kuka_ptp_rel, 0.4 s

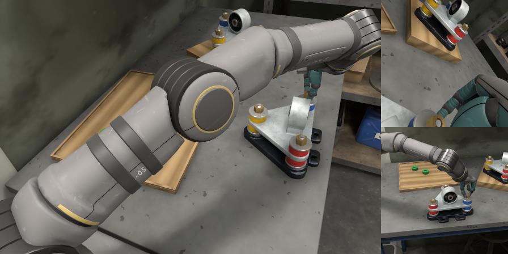R joints 27 62 -14 37 47 65 -68, 626 -241 99, 0 0 -100, 92 39 0, 6, tips 13 26 104, 13 53 105, 6 37 54. Torso joints 532. Base. Camera 12 -246 516, 66 34 -67, 41 -91 -6

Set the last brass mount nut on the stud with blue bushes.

GRIP(13.2)
SET_thumb({thumb_x -4.4, thumb_y -15.4, thumb_z 2.9})
SET_index({index_x 1.9, index_y 13.2, index_z 2.5})
SET_middle({middle_x 0.1, middle_y -0.1, middle_z 2.9})
